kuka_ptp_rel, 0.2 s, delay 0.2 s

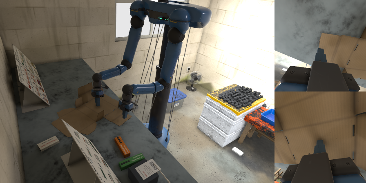R joints -11 11 80 11 -82 -4, 522 -89 857, 12 21 -97, 26 -95 -17, 0. L joints -4 0 102 0 -98 20, 445 189 894, 6 0 -100, 27 -96 2, 0. Torso joints 786. Base. Camera 1040 1020 1739, -55 -66 -52, -79 60 8

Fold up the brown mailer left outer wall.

R: GRIP(0.3)
L: PTP_REL {A1 0.22, A2 -0.05, A3 -1.95, A4 0.17, A5 1.71, A6 -0.15}
